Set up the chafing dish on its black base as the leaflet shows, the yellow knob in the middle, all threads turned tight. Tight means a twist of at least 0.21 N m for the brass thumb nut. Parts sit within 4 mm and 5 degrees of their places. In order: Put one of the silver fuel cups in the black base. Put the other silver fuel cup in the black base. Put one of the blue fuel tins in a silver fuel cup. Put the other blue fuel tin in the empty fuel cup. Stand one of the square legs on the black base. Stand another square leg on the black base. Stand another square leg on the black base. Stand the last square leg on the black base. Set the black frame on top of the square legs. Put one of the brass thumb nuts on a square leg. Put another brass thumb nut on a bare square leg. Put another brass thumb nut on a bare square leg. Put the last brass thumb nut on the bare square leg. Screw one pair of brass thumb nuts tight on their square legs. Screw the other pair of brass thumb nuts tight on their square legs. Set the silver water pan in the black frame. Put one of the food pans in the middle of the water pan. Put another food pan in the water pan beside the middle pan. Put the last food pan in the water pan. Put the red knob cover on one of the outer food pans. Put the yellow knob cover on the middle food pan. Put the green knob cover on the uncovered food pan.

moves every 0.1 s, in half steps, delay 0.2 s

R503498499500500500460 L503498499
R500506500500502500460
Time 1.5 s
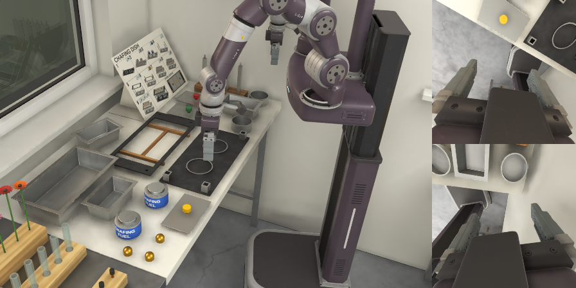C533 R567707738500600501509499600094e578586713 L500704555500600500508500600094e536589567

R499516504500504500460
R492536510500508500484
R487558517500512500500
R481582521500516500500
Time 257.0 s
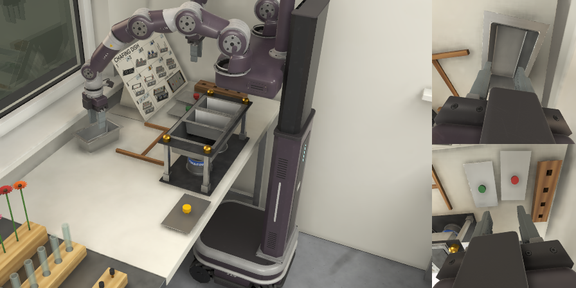C533 R483710738499600500530500595047e511589732 L391746653500600500425500566044e441640647

hold
hold
L501508503
L500524506
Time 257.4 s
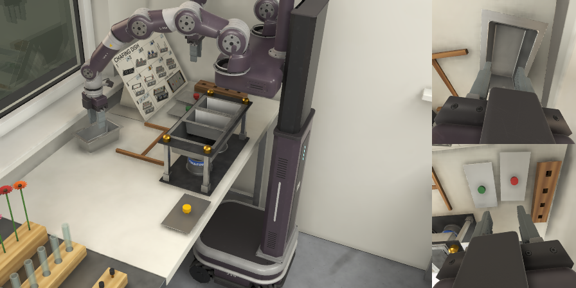C533 R483710738499600500530500595047e511589732 L391746653500600500425500566044e441640647

L502544507
L500552506
L503548503502500501500
L504534501
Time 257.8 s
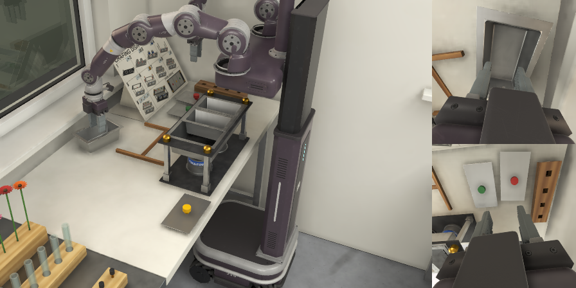C533 R482710738499600500530500595047e511589732 L391755654500600500425500566044e441648647

L502516501
hold
hold
hold
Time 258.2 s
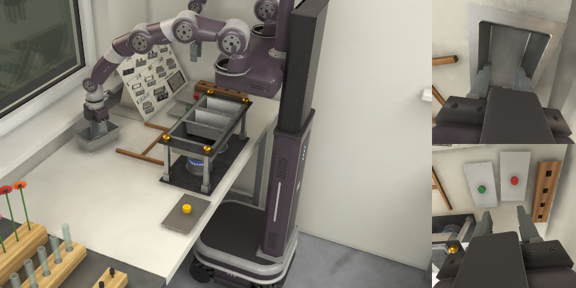C533 R483710738499600500530500595047e511589732 L391759655500600500425500566044e441653647

L502498501500500500514
hold
hold
L503496499
R501504503 L503490499500500500504
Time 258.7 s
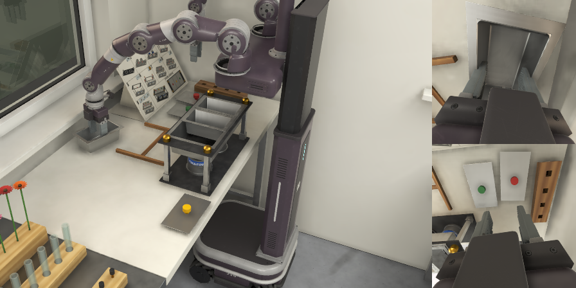C533 R482710738499600500530500595047e511589732 L391759655500600500425500566057e441653647

R500514504500502500500 L502480501
R498532510500504500500 L504460500
R496552516500508500500 L507438498500502500500
R494574521500510500500 L517414494500506500500
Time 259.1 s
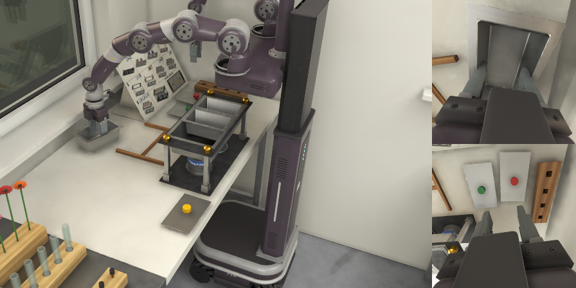C533 R482712739499600500531500595047e508592733 L391757655500600500425500566058e441649647

R492594527500512500500 L534398485500512500500
R490604531500514500500 L552392475498520499500
R492608531502514501500 L570394467498526499500
R490600531501512503500 L585404462501532498500
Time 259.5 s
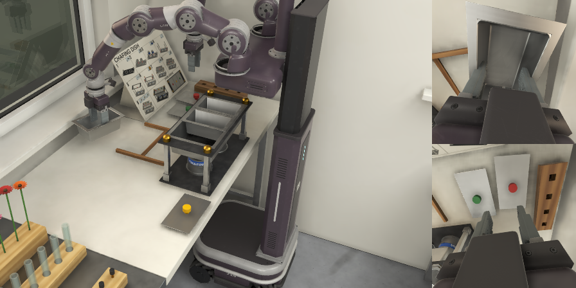C533 R480726743500600500537500593047e500602737 L394743653500600501428499569058e442634646

R493586525501512503500 L596416457501536498500
R495564519501510503500 L602428451499538497500
R498542512 L607436449499540497500
R497522507499502502500 L610444448499542497500
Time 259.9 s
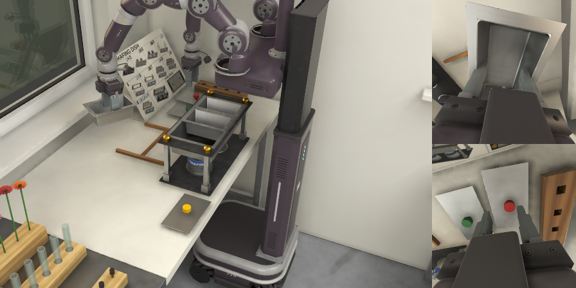C533 R478749749501600500546500589047e491625745 L412722644499600501447499585058e456605640

L614452447499544497500
R502500501 L615458445499544497500
L618464444499546497500
L618470444499546497500
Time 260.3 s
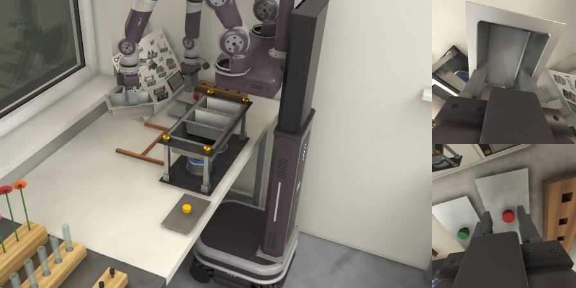C533 R477753750500600499548500588047e491628746 L434711633499600501475499597058e470590633

L619474445499546497500
L619480445499546497500
L617484446498544499500
L608492451498540499500
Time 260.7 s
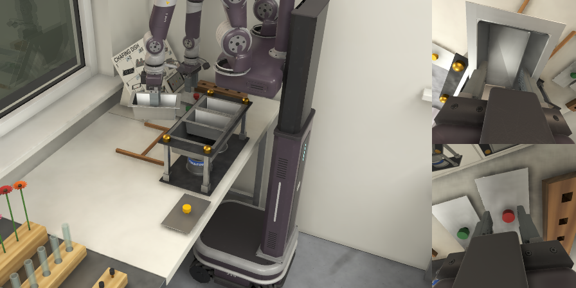C533 R477753750500600500548500588047e491628746 L458705621500600501508499600058e486582626

L593498458499534497500
L570504469499526497500
L545508478499516497500
L524508488499508497500
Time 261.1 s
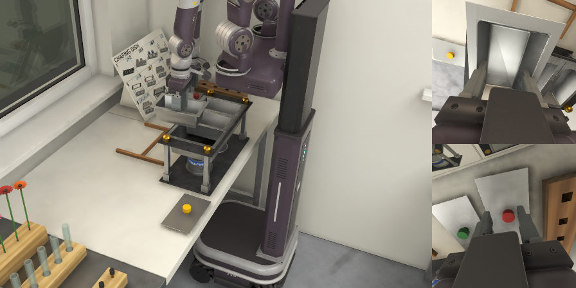C533 R478753750500600500548500588047e491628746 L478704611499600501534499594058e496580621

L510502495498504499500
hold
hold
hold
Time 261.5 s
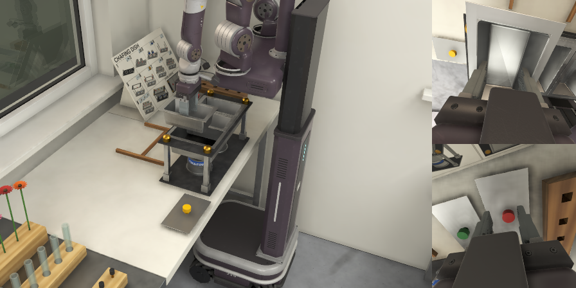C533 R477753750500600500548500588047e491628746 L481706609500600500539500592058e496581620

hold
L503498499 B498500500
B495499500
B492499500
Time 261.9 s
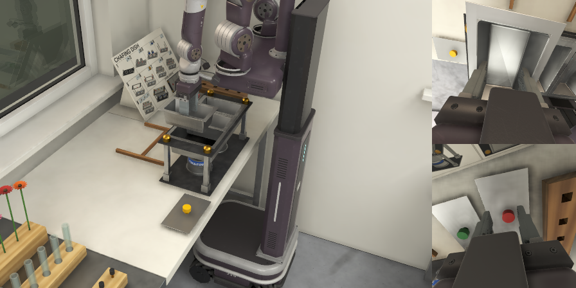C533 R477753750500600500548500588047e491628746 L482705609500600500540500592058e496581620

L506496500500500500500 B491499500
B491499500
B491498500
B491498500
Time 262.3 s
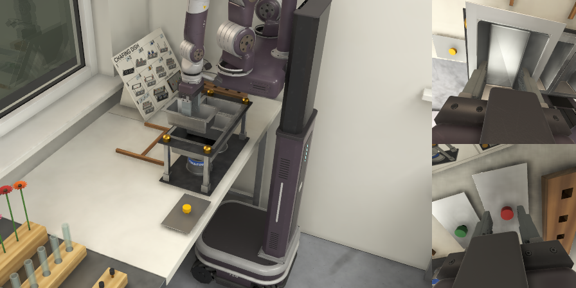C533 R481753749500600500548500588047e494628745 L485705608500600500539500592058e500580619

B493499500
L502498501 B496500500
hold
hold
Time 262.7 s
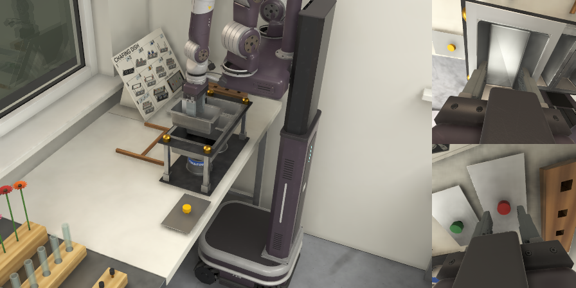C533 R484753749500600500548500588047e497628744 L488705607500600500540500592058e502581618

hold
hold
hold
hold
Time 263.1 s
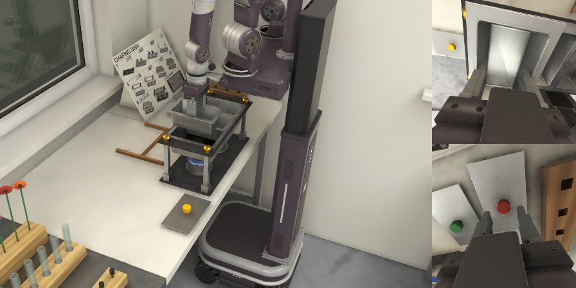C533 R484753749500600500548500588047e497628744 L488706607500600500540500592058e502581618

L504506501
L504516501
L504530501500498500500
L502540501
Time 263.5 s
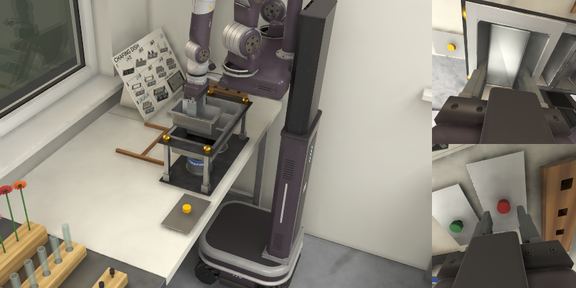C533 R484753749500600500548500588047e497628744 L488707607500600500540500592058e501582617

L504548501500498500500e458540465
L504548500e455542461
L504548500e458544465
L502546501
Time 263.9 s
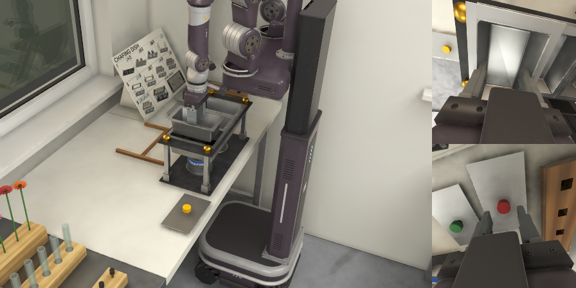C533 R484753749500600500548500588047e497628744 L488716607500600500538500592058e492590610

L502540501
L504534501
L504524501
L502514501
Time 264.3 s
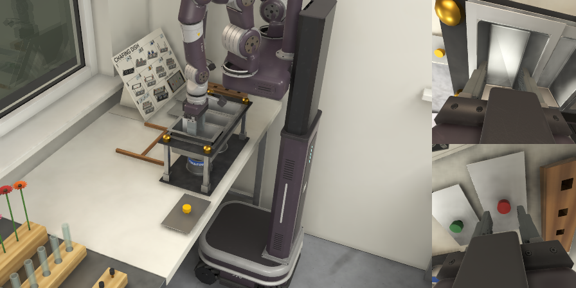C533 R484753749500600500548500588047e497628744 L488725607501600500538500592058e487598606

L502504501
hold
hold
hold
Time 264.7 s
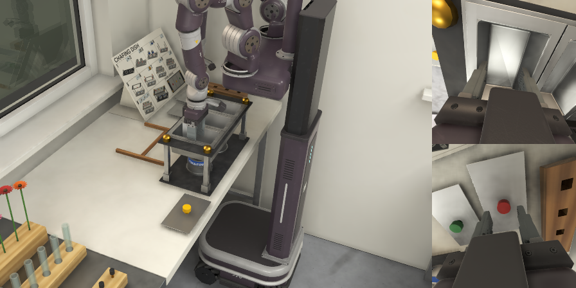C533 R484753749500600500548500588047e497628744 L488729607501600500538500592058e485602604

L502498501500500500490
L502498501500500500490
L502498501499500502490
hold
hold
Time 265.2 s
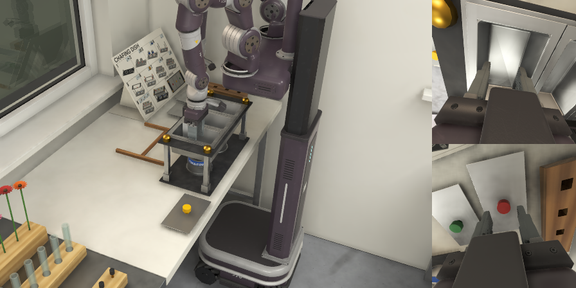C533 R484753749500600500548500588047e497628744 L488729607501600500538500592044e485602604

hold
R502508501 L503488499
R500518500 L503474499
R500532500 L502452501
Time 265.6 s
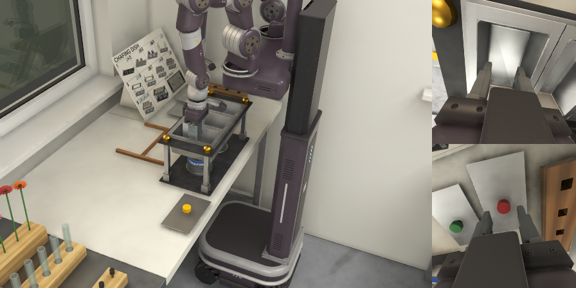C533 R484754749500600500548500588047e497628744 L488728607500600500538500592044e485601604

R499542502 L497434503500496500503
R501538503 L481430506501484498500
R502526501 L461438507501470498500
R502512501 L443458510500456500500
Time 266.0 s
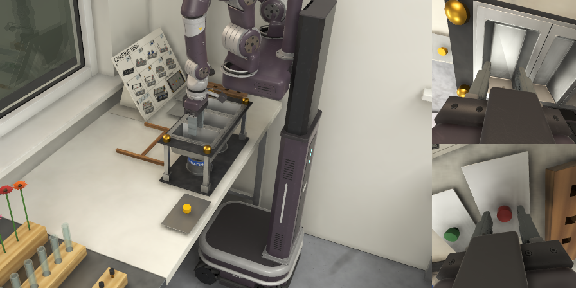C533 R483762749500600500548500588047e495636745 L487716608500600500534500594047e491589611

L434476509500450500500
L443492508500460500500
L464498505500474500500
R503498499 L483500504500486500500
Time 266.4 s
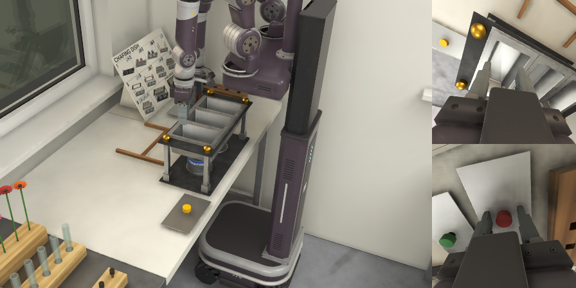C533 R483764749500600500548500588047e495638745 L475711610500600500504500600047e488585617

hold
hold
hold
hold
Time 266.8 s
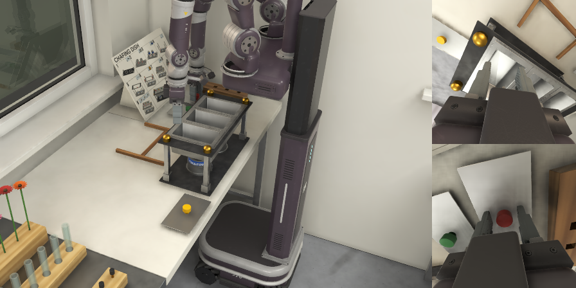C533 R483763749500600500548500588047e495638745 L472711610501600500498500600047e487585617

hold
R502498501500498500475
hold
hold
hold
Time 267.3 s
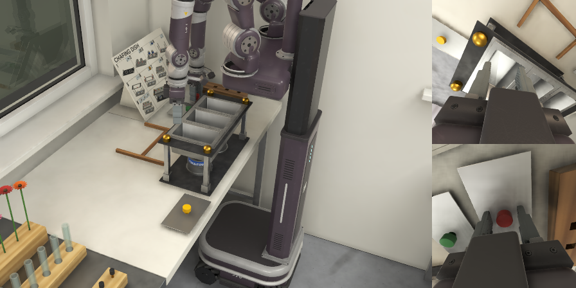C533 R483763749500600500547500588039e495637745 L472711610501600500498500600047e487585617

R502492501
R502482501500500500494
R498460495
R492436486
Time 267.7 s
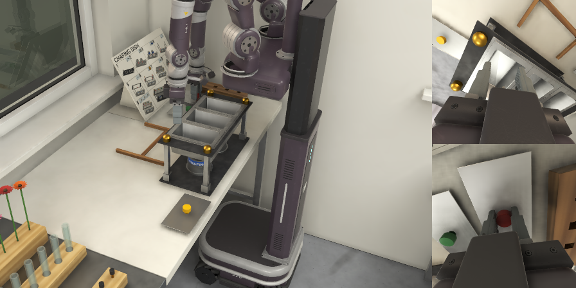C533 R483763749500600500547500588027e495637745 L472711610501600500498500600047e487585617

R480418469
R464410443500498500500
R453410422
R449416408500496500500
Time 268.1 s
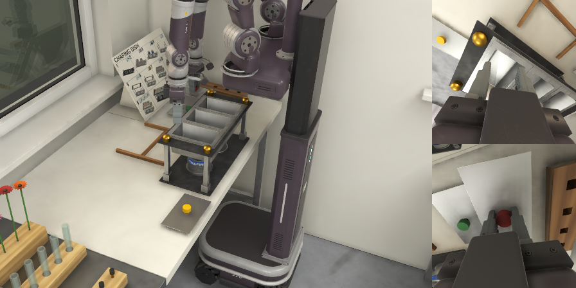C533 R480749744500600500547500588027e496626741 L472711610501600500498500600047e487585617

R451426398
R455432389500496500500
R461438384498496499500
R468442381498496499500
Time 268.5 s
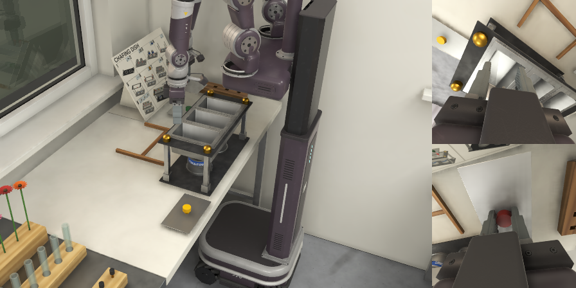C533 R468731722500600501545499590027e498610721 L472711610501600500498500600047e487585617

R479446376497496501500 L504498501
R485448372497496501500
R495450372498496499500
R503454373498496499500
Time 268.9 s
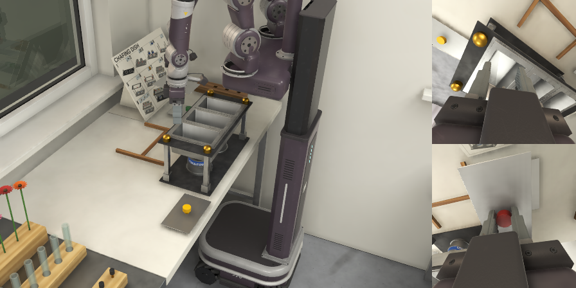C533 R463720697500600501542499591027e501605706 L472711610501600500498500600047e487585617

R509460381
R513468398497496501500
R515476422
R513484449
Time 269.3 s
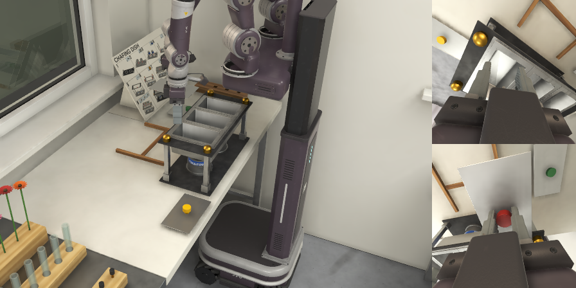C533 R463713675500600501540499592027e504603696 L472711610501600500498500600047e487585617

R508492473500500500500
R504496491
hold
hold
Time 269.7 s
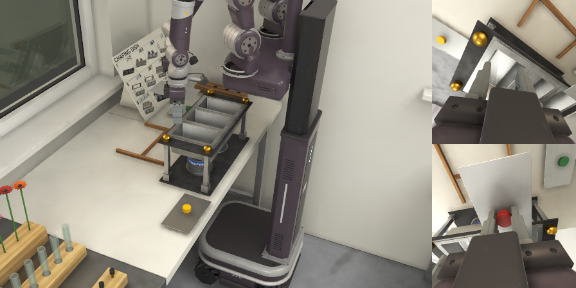C533 R465710665500600500539500592027e507603690 L472711610501600500498500600047e487585617

hold
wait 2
B495505500
B487513500
B477523500
